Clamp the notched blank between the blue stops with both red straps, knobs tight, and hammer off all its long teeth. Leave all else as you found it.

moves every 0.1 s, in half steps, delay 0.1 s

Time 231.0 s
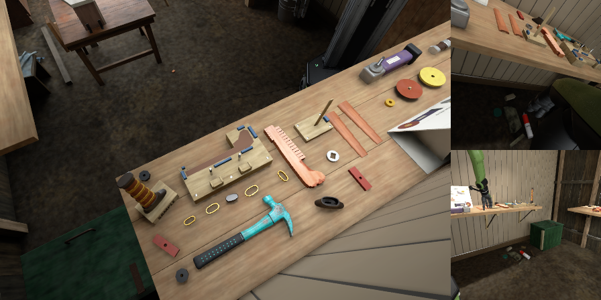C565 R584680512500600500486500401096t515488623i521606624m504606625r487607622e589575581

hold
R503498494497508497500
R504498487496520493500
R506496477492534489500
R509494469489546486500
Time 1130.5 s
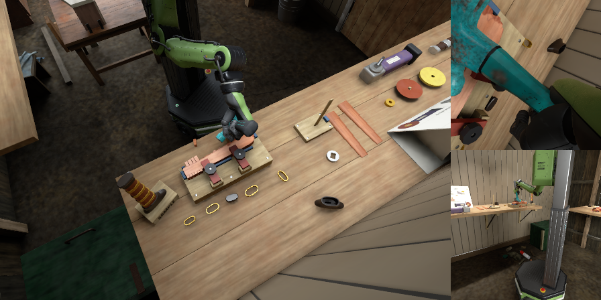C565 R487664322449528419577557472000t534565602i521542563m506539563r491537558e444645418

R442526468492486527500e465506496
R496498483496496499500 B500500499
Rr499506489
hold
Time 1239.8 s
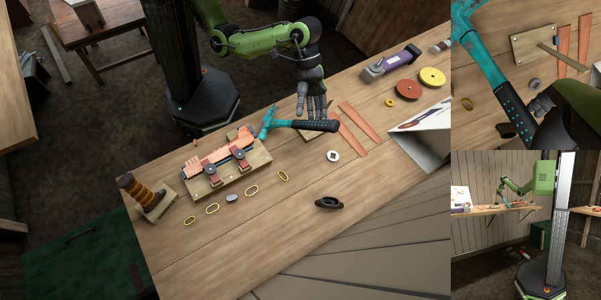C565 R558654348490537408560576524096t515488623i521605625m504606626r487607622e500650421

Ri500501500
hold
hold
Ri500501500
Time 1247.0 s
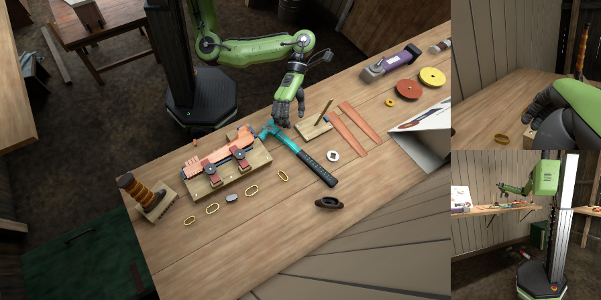C565 R554669356528581449425485435054t515512624i521581625m504581625r487582622e489650412

R503520498509504505500e519518505
R505540493520506509500
R507554492527508512500
R507554492530506512500
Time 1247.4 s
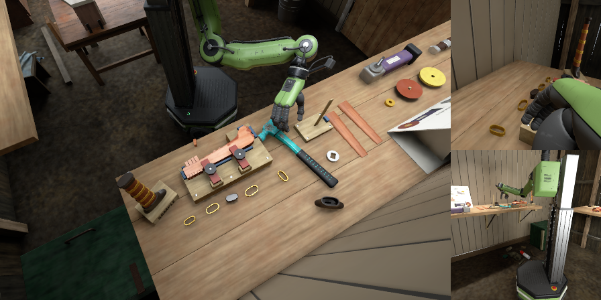C565 R554676355522588459424489436054t515512624i521581625m504581625r487582622e494653414

R505556491531504514500
R505554491531502514500
R505552491530500512500
R504548492529498510500
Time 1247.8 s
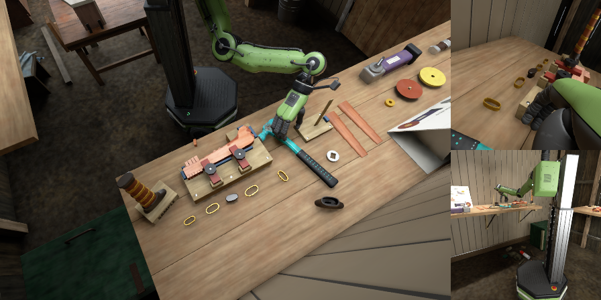C565 R555688354513597480423497436054t515512624i521581625m504581625r487582622e505653418

R502538493523496507500
R502528496519496505500
R502516499
hold
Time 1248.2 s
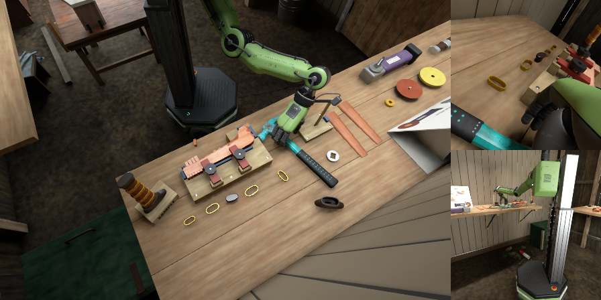C565 R555695354509599494425503434054t515512624i521581625m504581625r487582622e511650419

R500500500500500500500
hold
hold
R500516500t500503500i500497500m500497500r500497500e500516500
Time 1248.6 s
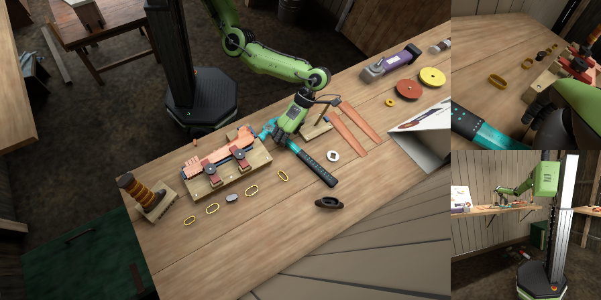C565 R555695353509599494425503434054t515512624i521581625m504581625r487582622e511650419

R498532501t500510499i500495500m500497499
R497540502501502502500t500502500i500498500m500498500
R497534502t501510499i500494500m500496500
R497522502t500497500i500501500m499500500
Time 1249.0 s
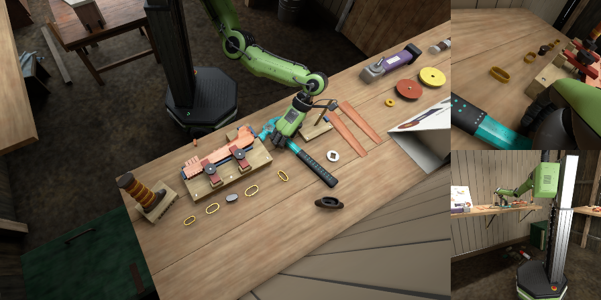C565 R554702354509599495424503435044t515519624i521577625m504578625r487579622e511653420

R498508501500500500500
Ri500503500
Rt500504501i500495500m500497501r500495500
Rt500511500i500488500m500489501r500488500
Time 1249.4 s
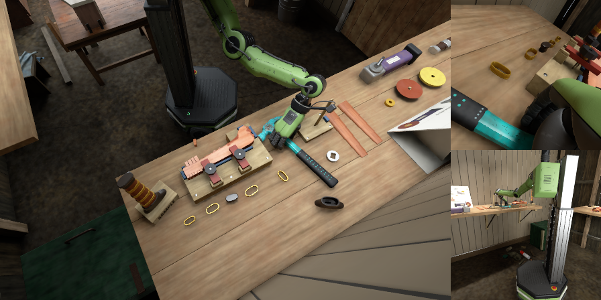C565 R554703354509599495424503435045t515517624i521577625m504577625r487578622e511653420

Rt500512500i500488500r500488500
R503502500t500506500i500496500r500494500
Rt501509498i500497499m500501499r500498500
Rt502524492i499489496m500498498r500496499
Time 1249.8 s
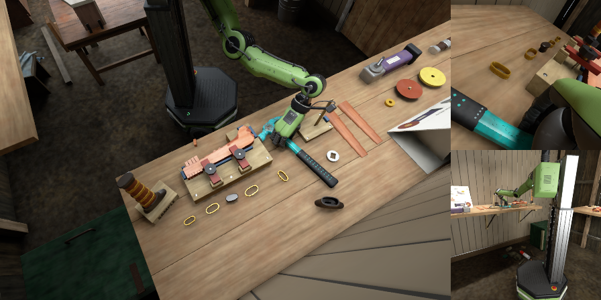C565 R554703354509599495424503435026t515526624i521567625m504567625r487568622e511653420

Rt504538482i499480492m501493496r500493498
Rt505538481i499480492m501491497r501492497
Rt505539481i499477491m501489497
Ri500476491m500489497
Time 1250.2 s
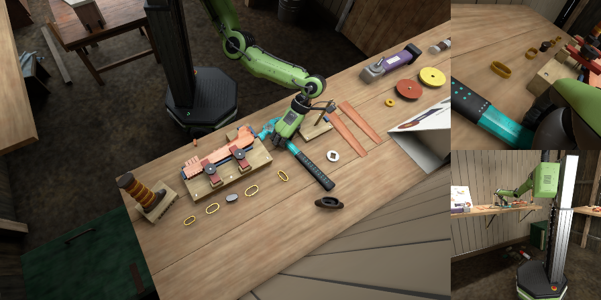C565 R554703354509599495424503435020t517531623i520565624m504566624r487567621e511653420

Rt503537481
Rt502537482
Rt501535483i498478491m500491497r500494498
Rt500533485i497479492r500495499
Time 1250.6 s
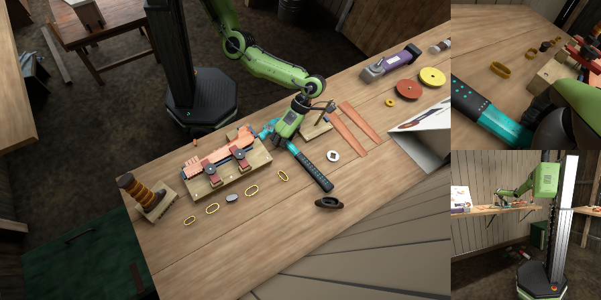C565 R554703354509599495424503435020t518531623i522565625m504566624r488566621e511653420

Rt500531486i498480493m500492498
R502498503t500530487i499481493m500493498
Rt500529488
Rt500528489i499482494
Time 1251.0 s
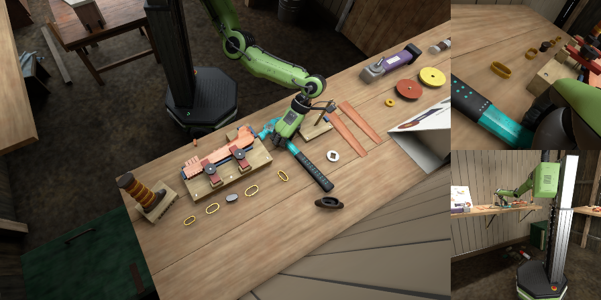C565 R554703354509599495424503435020t516530623i520565625m504566624r487567622e511653420

R501498502t500527489
hold
Rm501493498
R502482503t500528488
R502456506t500529488i500481493r501494498
R510434513493500498500
R522428521481496492500
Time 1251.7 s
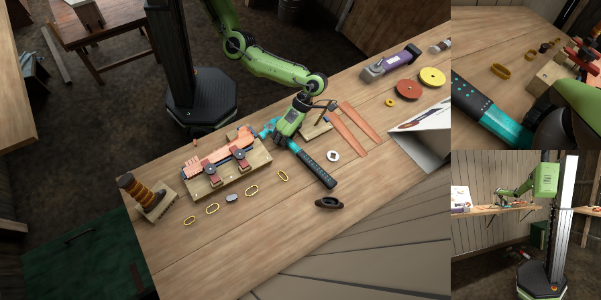C565 R555698354509599494424503435020t516531623i520565625m504567625r488567622e510653419

R530430532472490484500t500528488m500491496
R533436535465488479500
R530442538463486473500t501527489i500482494r500497499
R524442540464484470500
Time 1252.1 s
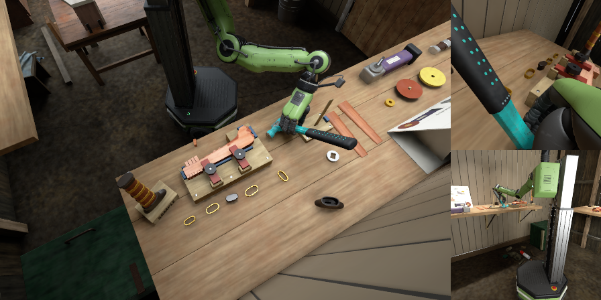C565 R562685360522594474429497430020t514531623i520565625m504567625r488564621e501658418

R520440541465484469500
R517436540468482466500t505528489m501487495r500498500
R517436540470480465500t504516494i500496499m500490497r501493498
R518442542473478466500t501484506i501510504m500505504r500499501
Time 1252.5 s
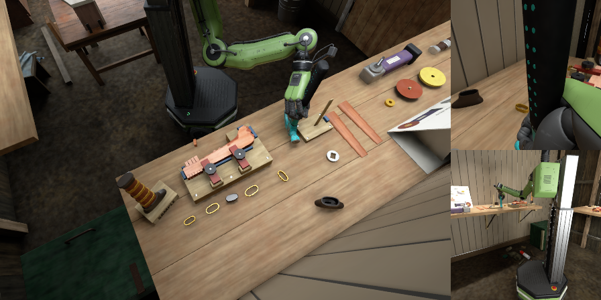C565 R567672367546577457437494422000t514546619i520553621m505558621r488565621e489657414

R519442546475474466500t502480507m499508506r500498500
R523444551480472465500t501478506m500506504
R522458544488476472500m500501500r500496499
R516480523496486485500t500498500
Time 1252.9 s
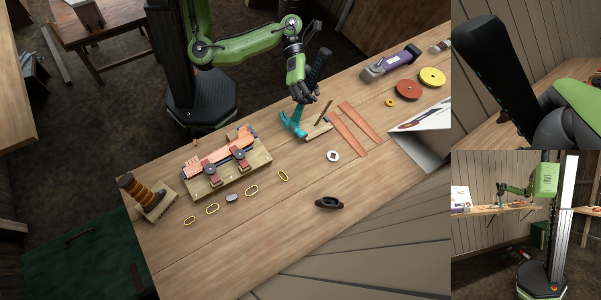C565 R572659376571555456451494413023t515525626i521563625m504564626r488565622e479650408

Rt500503499
Rt500505499r500497499
Rt500505499
R498498501500500500500t500505499
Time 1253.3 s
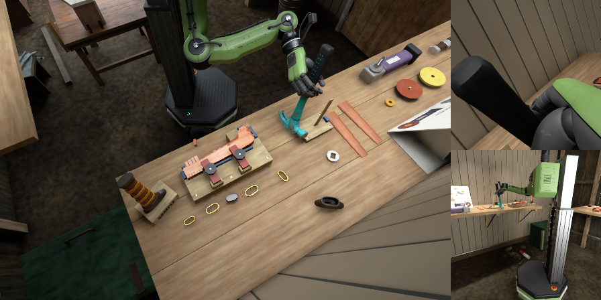C565 R573658378575552458454495411021t515526625i521563625m504563625r488564622e479649408

Rt500504499r500497499
Rt500502499i500496500m500495500r500499500
R501500502
Rt500499500i500495500m500495500
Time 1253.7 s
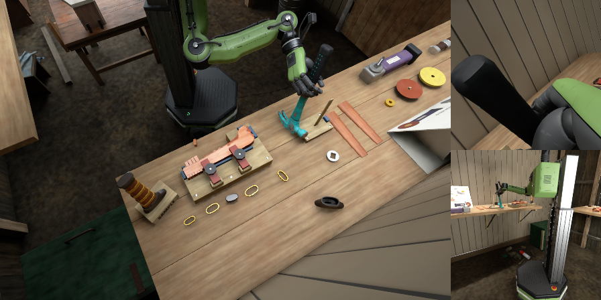C565 R573657378575552458454494411016t515530624i521561625m504561625r487564622e478649408

Ri500495500m500495500
Ri500495500m500495500
Ri500495500m500495500
Ri500495500m500495500
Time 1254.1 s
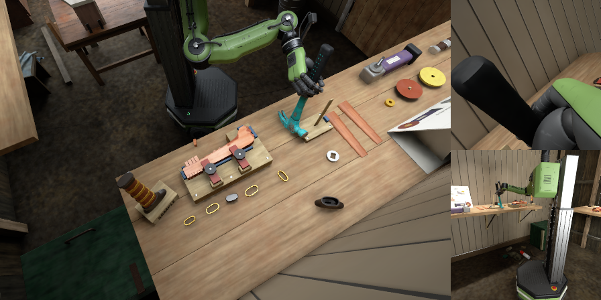C565 R573658378575552458454495411011t515529624i521555625m504554626r487564622e479649408

Rt501509498i500496498m500498499r500498499
Rt502516495i499493496m500498497r500497499
Rt501515496
Rt501513496i499495498m500498499
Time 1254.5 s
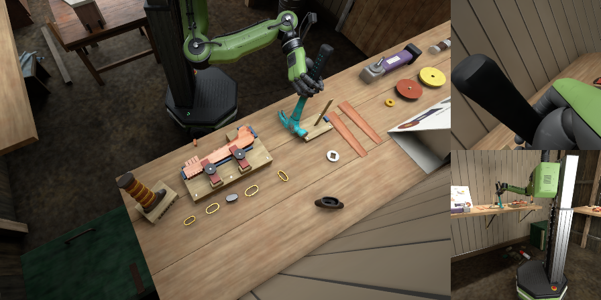C565 R573658378575552458454495411000t516536622i521549623m504551624r487564622e479649408

Rt502513495i500493497m500498499r501496499
Rt502515494i500491496m500497499
Rt503518491i499489494m500497498r500495498
Rt503520490i498487493m501496498
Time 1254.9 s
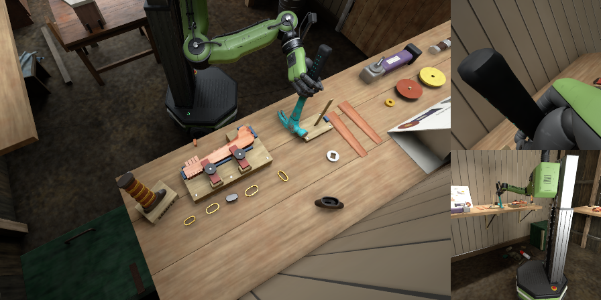C565 R573657378575552458454494411000t515542621i521550624m504548622r488563621e478649408

Rt504521490i499486493
Rt504522490i498484493m501494498
R500502503i497484493
Rt504522489i498482492m500493497
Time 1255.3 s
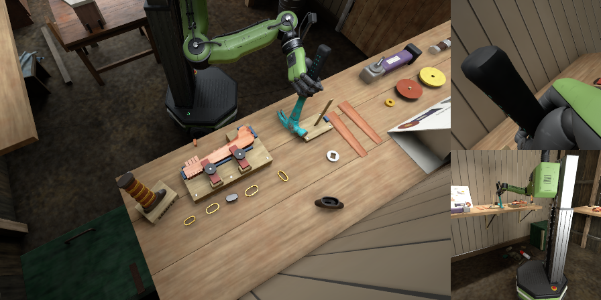C565 R573658378575552458454494411000t515544621i522550624m505548623r487562621e478649408

Rt504523489i497482492m500492497
Rt504523488
Rt504524488i497481491
R500500500i498479490m500491496
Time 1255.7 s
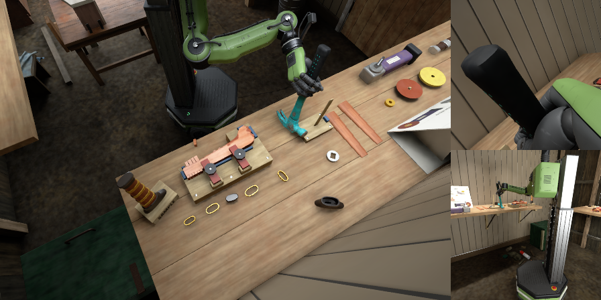C565 R573658378575552458454494411000t515544621i521550625m505547624r487562621e478649408

R498498491502506499500t504525487
R495496484504512499500
R493494478506516498500t505526487
R491492476508518497500t504524488i497480490r500499500
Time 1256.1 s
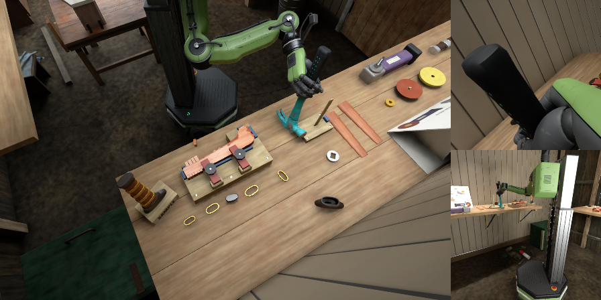C565 R572657375572552454448497414000t515544621i521549625m504545624r487560620e480650408

R490492475508520497500t503518493i498484493m501495498r500501501
R489494476508518497500t504521491i497482492m501494497r500500501
R489496476506518498500t504524488i497481491m501493496r501498500
R487494474505518496500t504528485i497478489m500492495r501496499
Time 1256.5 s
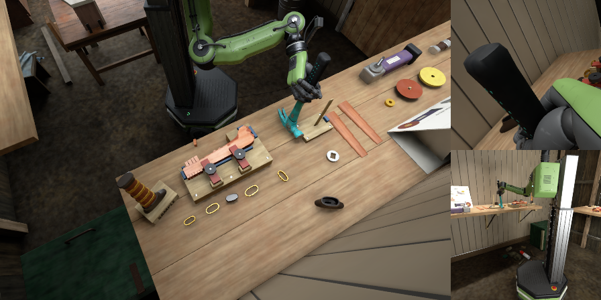C565 R570657369567552448437502422000t516543622i522550626m506545624r488560621e483651409

R487494474506518495500r500496499
R487494474508518497500
R487494474508518497500r500498500
R489494476508518497500r500498500
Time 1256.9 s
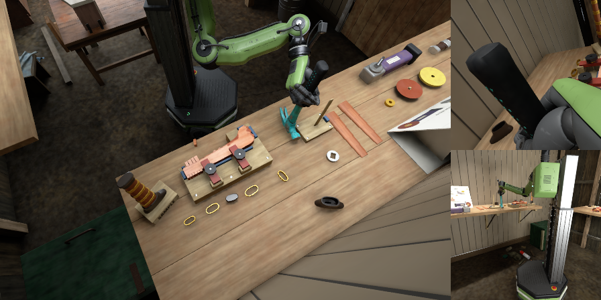C565 R567656363562553442428508431000t516543622i521550625m507545624r488556620e487651410

R487494477508518497500
R484494480508518497500r500498500
R482494481505518496500
R481494482505518496500r500498500
